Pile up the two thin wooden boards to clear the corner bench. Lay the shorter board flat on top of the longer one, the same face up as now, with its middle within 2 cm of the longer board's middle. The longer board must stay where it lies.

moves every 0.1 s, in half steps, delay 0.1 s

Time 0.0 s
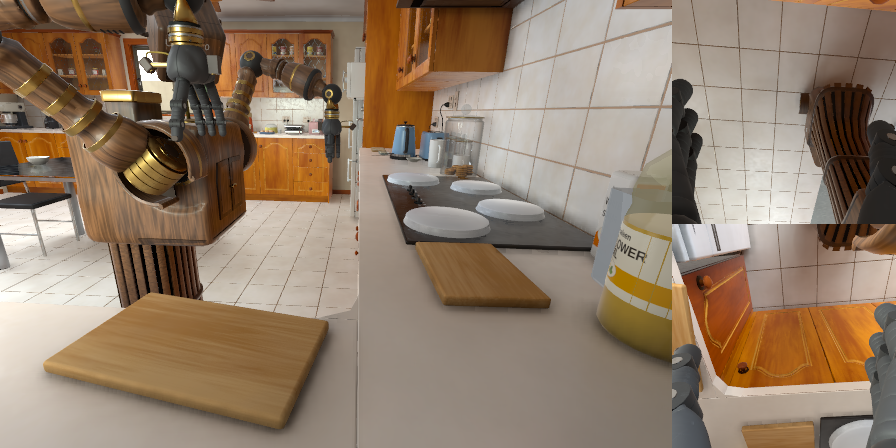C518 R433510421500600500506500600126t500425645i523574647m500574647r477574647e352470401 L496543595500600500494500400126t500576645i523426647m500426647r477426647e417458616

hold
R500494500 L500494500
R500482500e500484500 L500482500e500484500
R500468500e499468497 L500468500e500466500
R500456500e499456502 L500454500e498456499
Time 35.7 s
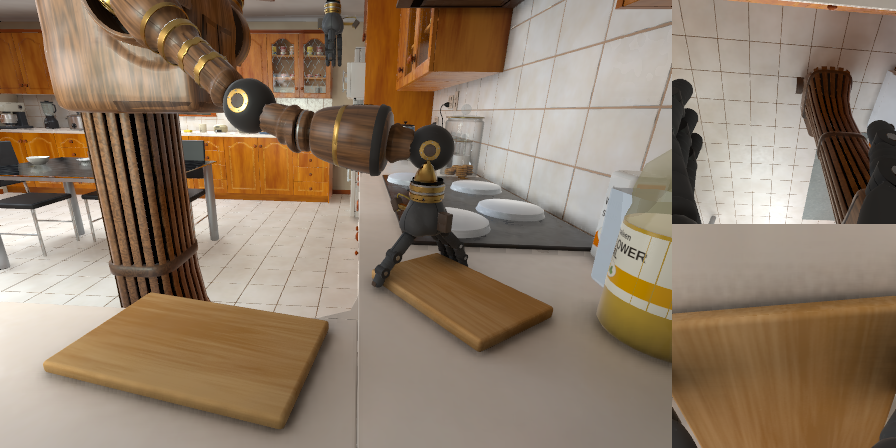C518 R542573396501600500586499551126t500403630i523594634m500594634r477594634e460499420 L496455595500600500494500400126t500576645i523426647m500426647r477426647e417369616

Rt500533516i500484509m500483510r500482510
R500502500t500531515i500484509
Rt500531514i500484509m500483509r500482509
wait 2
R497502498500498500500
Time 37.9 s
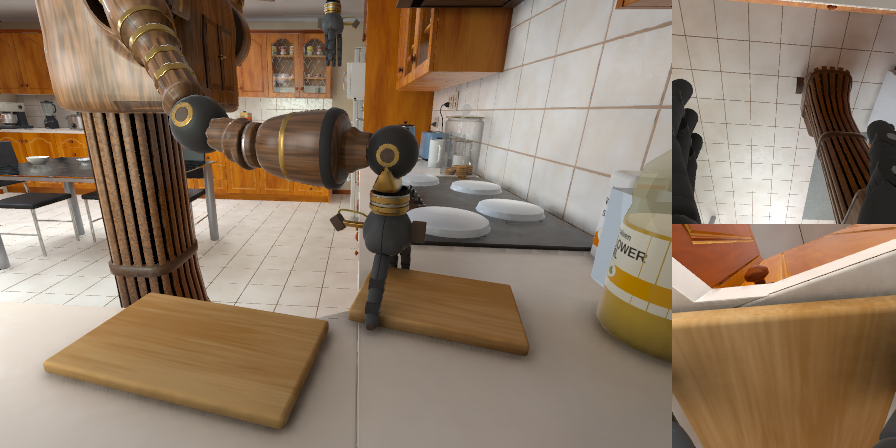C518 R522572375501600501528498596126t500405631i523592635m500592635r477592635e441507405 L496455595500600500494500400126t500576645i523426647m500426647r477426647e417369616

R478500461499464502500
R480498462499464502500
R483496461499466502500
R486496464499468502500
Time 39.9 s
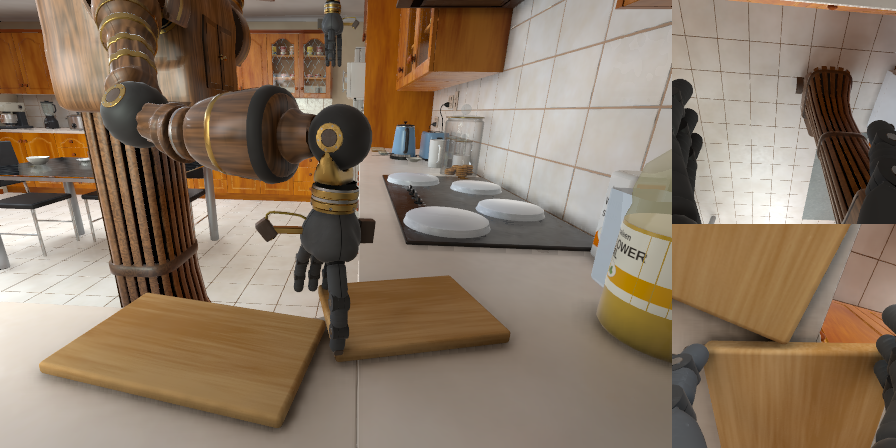C518 R498566353493600497473501596126t500428644i523579642m500579642r477580642e424503389 L496455596500600500494500400126t500576645i523426647m500426647r477426647e417369616

Rt500494498m500501500r500499501
Rt500508503i500487505m500487505r500483507
R498510503t500505502i500502499m500502499r500498501
Rt500495498m500505498
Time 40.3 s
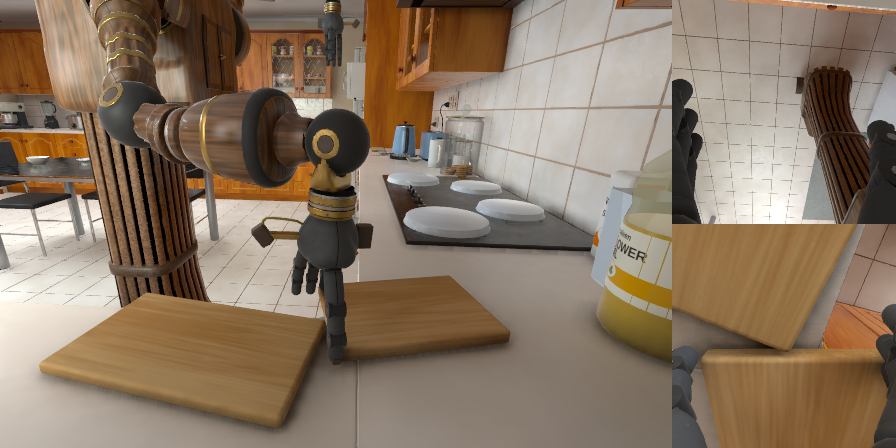C518 R497567352492600500474498596126t500424643i523574645m500574645r477584641e424503388 L496455595500600500494500400126t500576645i523426647m500426647r477426647e417369616

R498500503t500489494i500513494m500513494r500504498
R498488503t500481488i500518490m500518490r500512493
R502476504499502497500t500478484i500520487m500520487r500517489
R508468506499504494500t500483486i500515489r500514490
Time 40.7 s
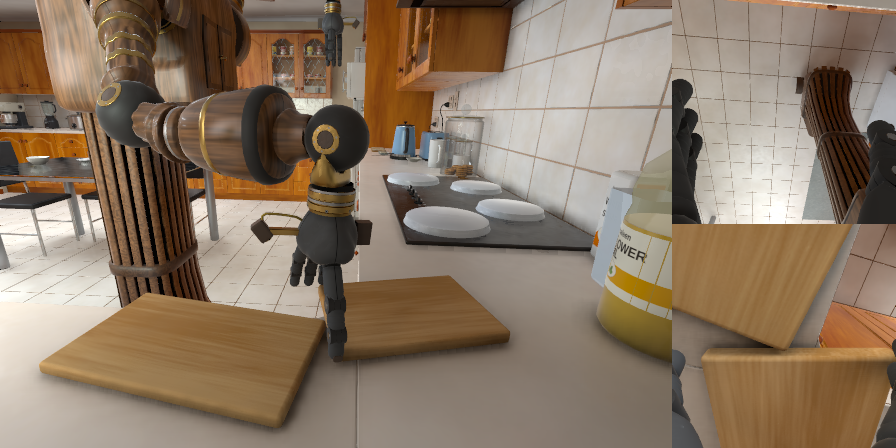C518 R497565353492600500474498597126t500411636i523591637m500591637r477591637e423503388 L496455595500600500494500400126t500576645i523426647m500426647r477426647e417369616

R518474510500506493500m500508494r500508494
R527486517502508494500
R534494521502508494500
R535496519502506494500i500503498
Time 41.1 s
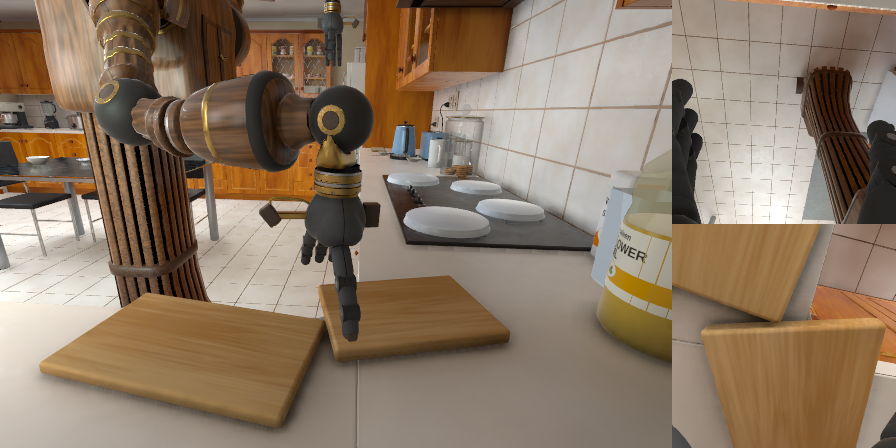C518 R501561356497600500479499598126t500399625i523600630m500602629r477602629e423502387 L496454595500600500494500400126t500576645i523426647m500426647r477426647e417369616

R530498516502504494500
R523498513
R510498507
R502500504500502500500
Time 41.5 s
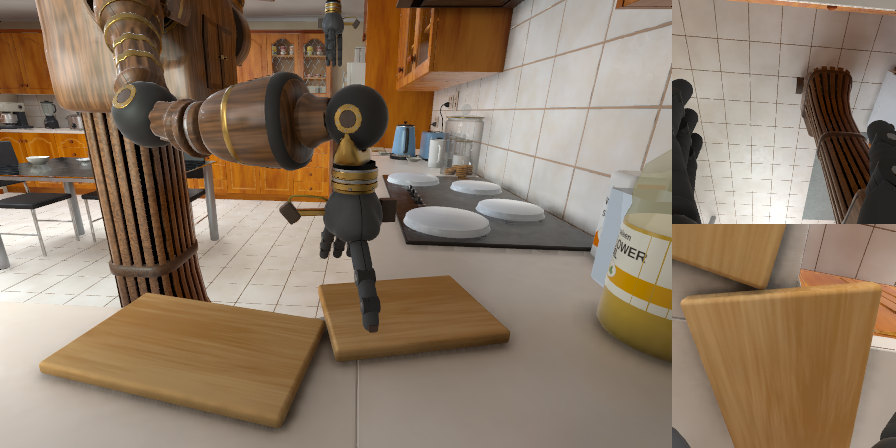C518 R508561359500600501481499598126t500398625i523603628m500602629r477602629e427503390 L496455595500600500494500400126t500576645i523426647m500426647r477426647e417369616

R500500500
hold
R500500500
R500508500
R498518499
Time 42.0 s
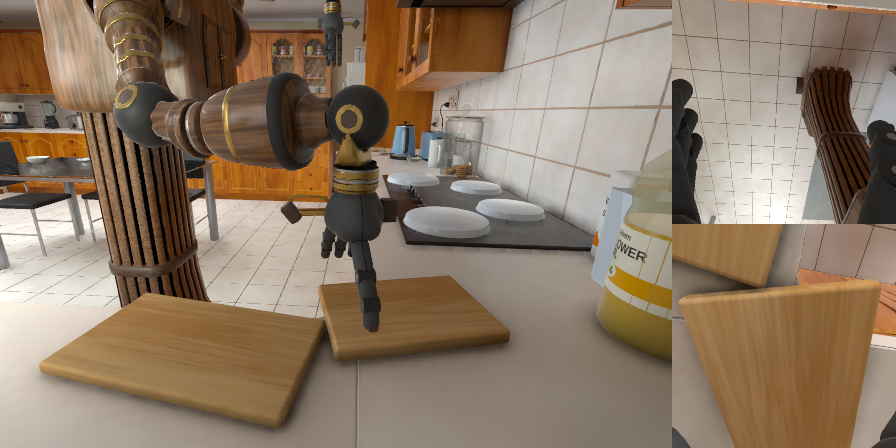C518 R508561359500600501482499598126t500398625i523603628m500602629r477602629e428503390 L496455595500600500494500400126t500576645i523426647m500426647r477426647e417369616

R497530501
R497538501
R498538499
R501534498
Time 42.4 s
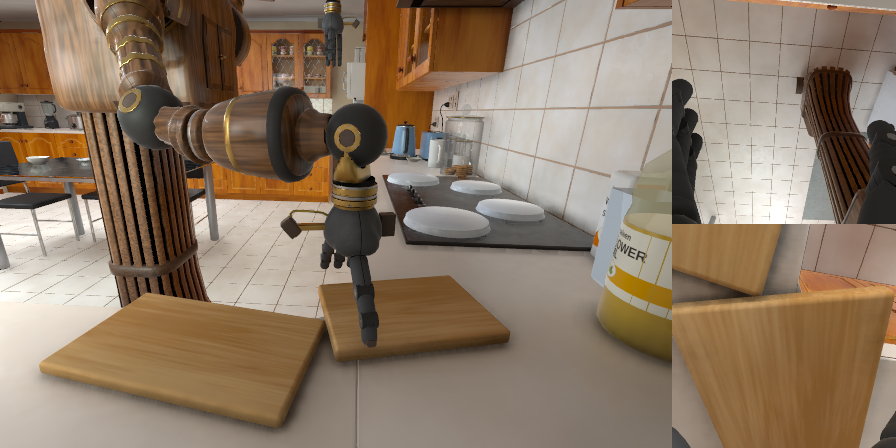C518 R507567359500600501482499598126t500398625i523603628m500602629r477602629e429504392 L496455595500600500494500400126t500576645i523426647m500426647r477426647e417369616

R500526500
R500520500
hold
R499502502
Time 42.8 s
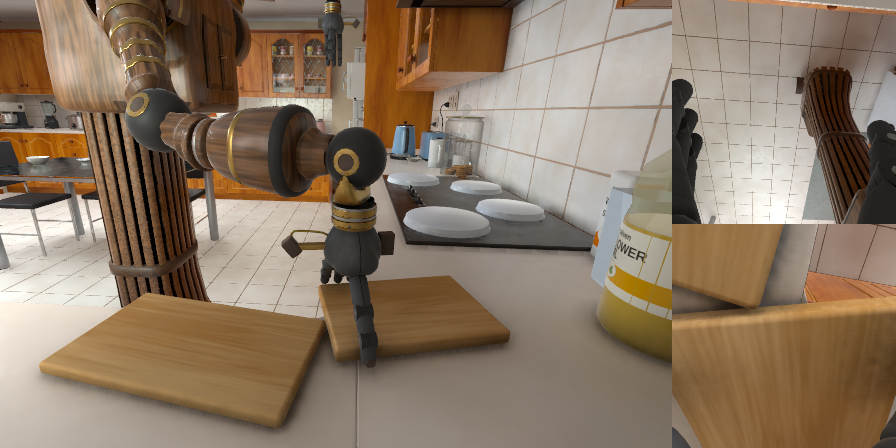C518 R507573359500600501482499598126t500398625i523603628m500602629r477602629e430505394 L496455595500600500494500400126t500576645i523426647m500426647r477426647e417369616

hold
hold
Rt500503503i500495503m500495503r500495503
Rt500511510i500486508m500487508r500487508
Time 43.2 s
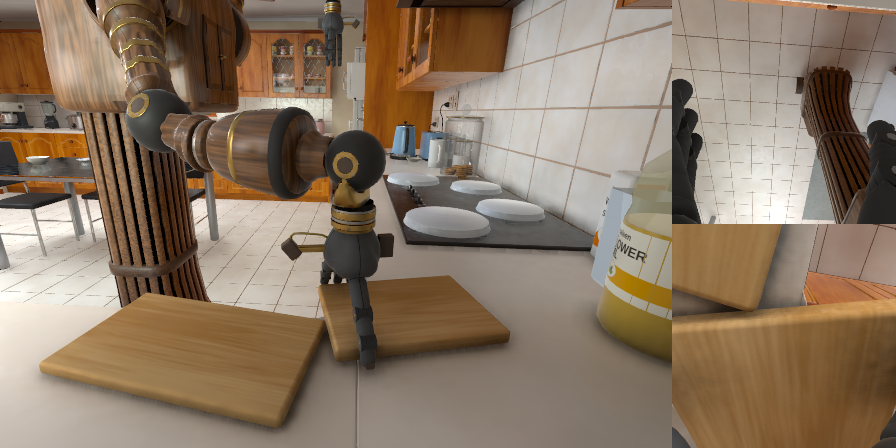C518 R507574359500600501482499598126t500398625i523602628m500602629r477602629e430505394 L496455595500600500494500400126t500576645i523426647m500426647r477426647e417369616

Ri500487508m500487508r500487508
Rt500508507i500487508m500488508r500488508
Rt500509506i500498502m500498502r500497502
Rt500521512i500493505m500493505r500492505
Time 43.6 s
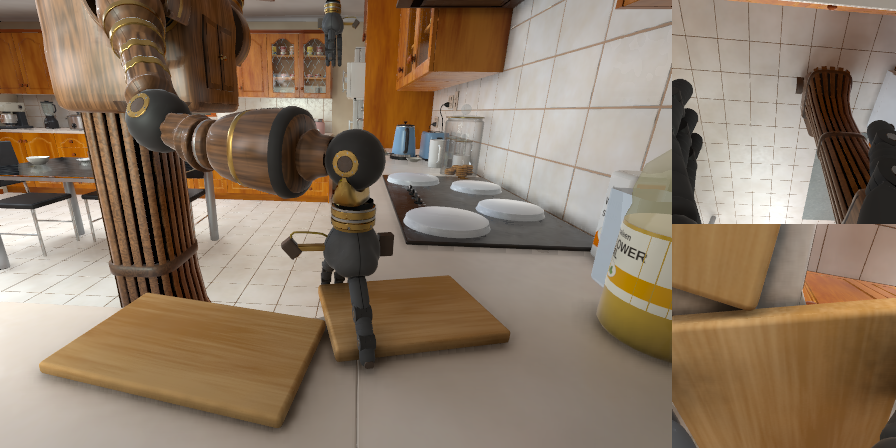C518 R507573359500600501482499598126t500402629i523592635m500593635r477593635e430505394 L496455595500600500494500400126t500576645i523426647m500426647r477426647e417369616

Rt500531515i500487507m500487507r500487507
R500500500i500485508m500485508r500485508
R500500500t500529514i500484508m500484508r500484508
hold
R500498500
R500496500
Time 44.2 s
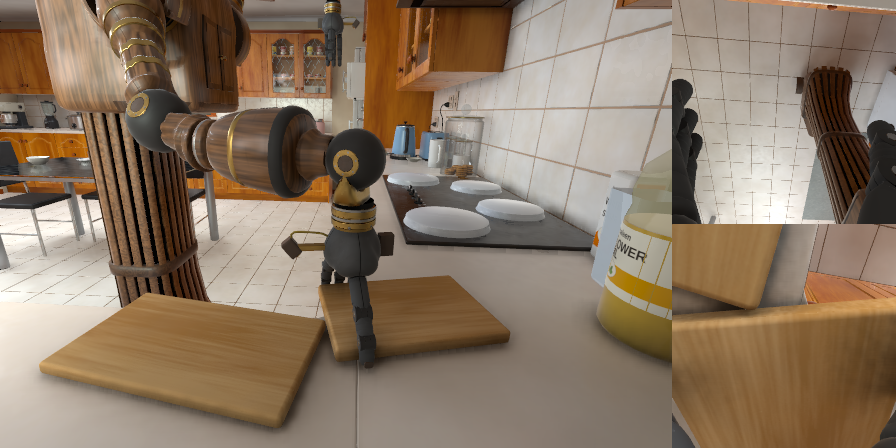C518 R507573359500600501482499598126t500405631i523593634m500593634r477593634e430505394 L496455595500600500494500400126t500576645i523426647m500426647r477426647e417369616

R500494500501500503500
hold
R502492501499500502500
R502490501498500503500
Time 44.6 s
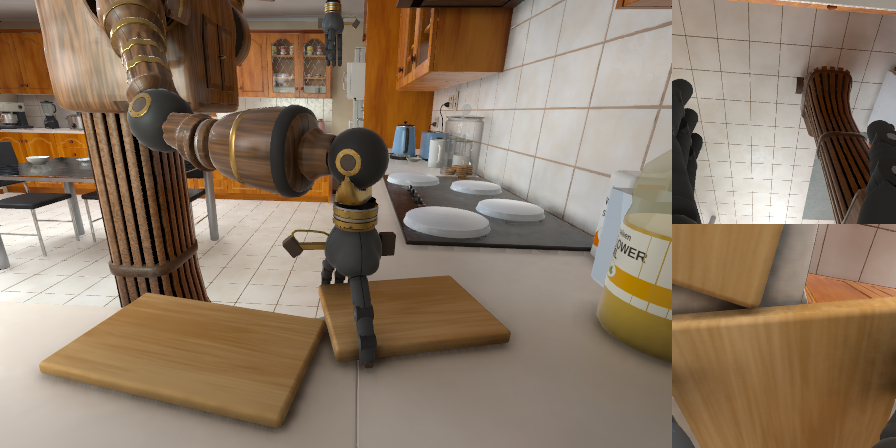C518 R507573359499600501482499598126t500405631i523592634m500593634r477593634e431505394 L496455595500600500494500400126t500576645i523426647m500426647r477426647e417369616

R502488501499500504500
R500486500498500506500
R500486500497500508500t500529513i500483508m500483508r500482509
R500486500497500508500
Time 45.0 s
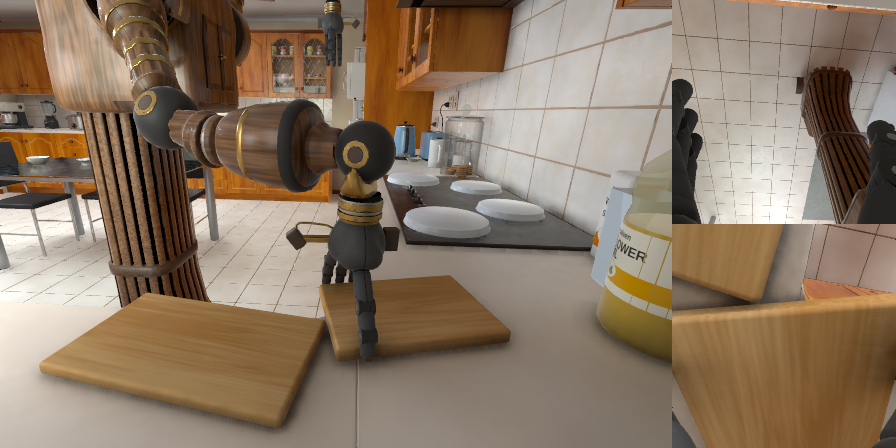C518 R508570359495600500482499598126t500408633i523591635m500591635r477591635e433504395 L496455595500600500494500400126t500576645i523426647m500426647r477426647e417369616

R497484501498500506500
R488486499498500506500
R481490496
R475496495t500528512i500484507m500484507r500482508
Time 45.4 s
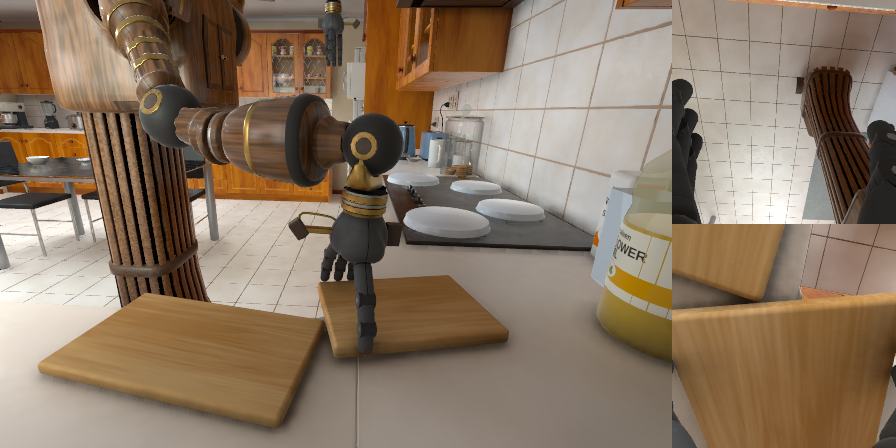C518 R507567359490599499482499598126t500416638i523582640m500584639r477586638e435504395 L496455595500600500494500400126t500576645i523426647m500426647r477426647e417369616

R471512497501500498500t500529509i500485507m500485507r500482508
R475518497t500524508i500488506m500487506r500483508
R482522498503500499500t500514506i500495504m500493504r500489506
R487526501t500504502i500502500m500499501r500495503
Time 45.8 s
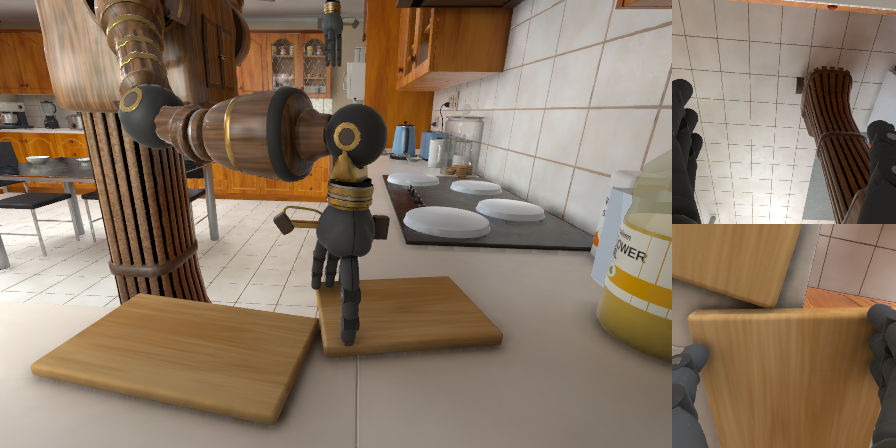C518 R503566358493600499481500598123t500431646i523568647m500572645r477576644e429504392 L496455596500600500494500400126t500576645i523426647m500426647r477426647e417369616

Rt500496499i500507498m500504499r500500501
Rt500493498i500508498m500506499r500502500
Rt500491497i500510496m500508497r500505498
R491524499t500491496i500508496m500507497r500504497
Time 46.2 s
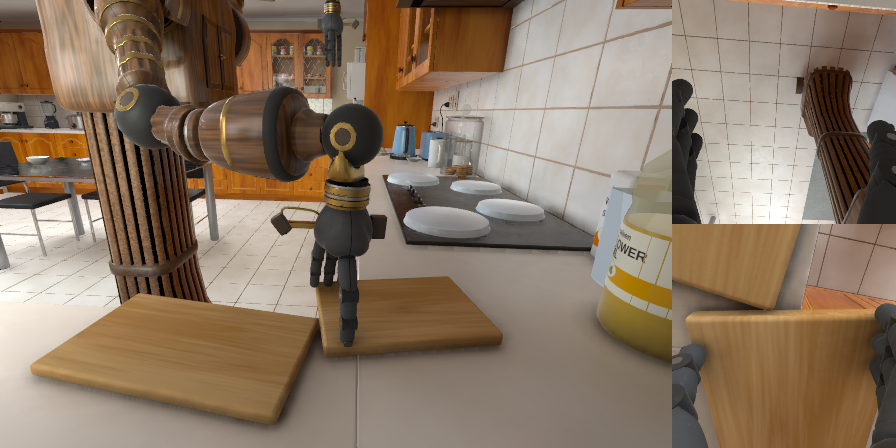C518 R502566358493600499481500598126t500427645i523575646m500576645r477578644e428504391 L496455596500600499494500400126t500576645i523426647m500426647r477426647e417369616

R493510500t500493497r500503498
R496492499t500495497
R498460499t500497499i500502499m500502499r500501500
R497434501
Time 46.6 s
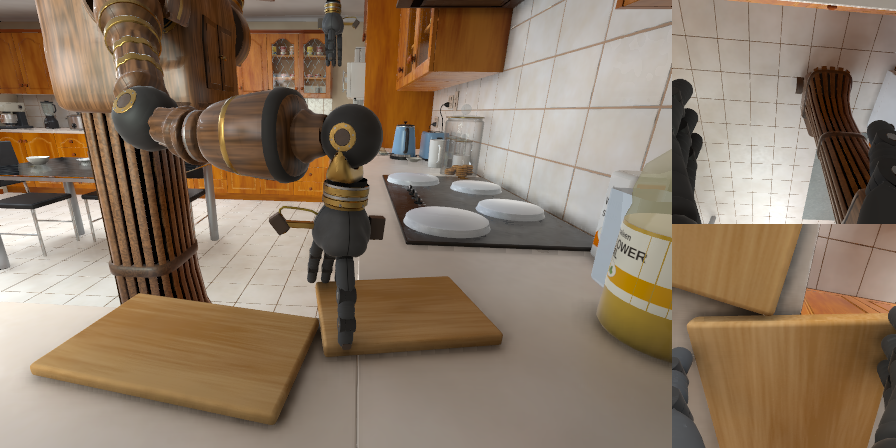C518 R501565358492600500482499598126t500419641i523581642m500581642r477582642e427504391 L496455595500600500494500400126t500576645i523426647m500426647r477426647e417369616

R498440503t500497499i500502499m500502499r500501499
R499460502
R500480500
Rr500501500
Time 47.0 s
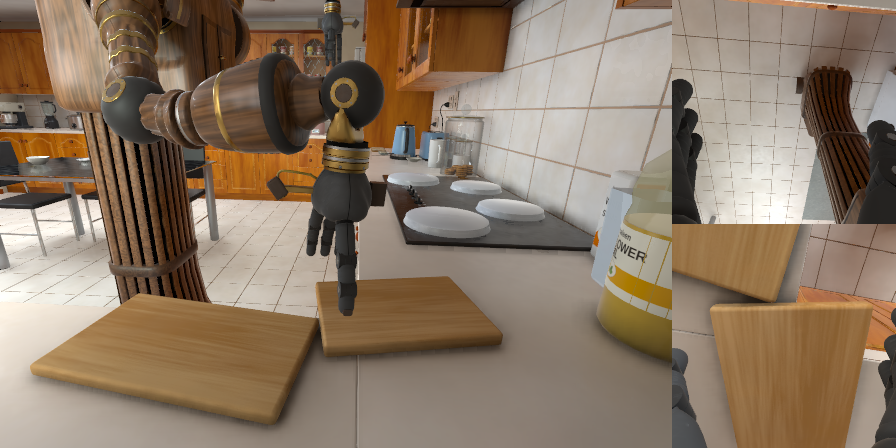C518 R501553358492600499481499598126t500416640i523583641m500583642r477582641e426502388 L496454595500600500494500400126t500576645i523426647m500426647r477426647e417369616

hold
hold
R497498505497500498500t500506503i500497502m500495502r500496502
R493498510492498494500t500513505i500489505m500488505r500488505
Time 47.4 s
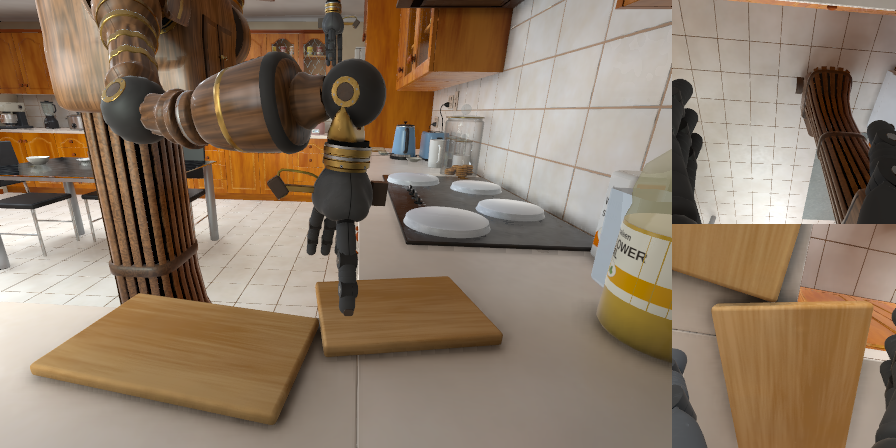C518 R501554358492600499482499598126t500415640i523583641m500583642r477583641e426501387 L496455595500600500494500400126t500576645i523426647m500426647r477426647e417369616

R489498516487494491500i500489505r500488505
R485498521482490488500i500490503m500492503r500491503
R483496527477488484500t500503501i500490501m500489501r500490501
R480496532474488482500i500486501m500487501r500486501
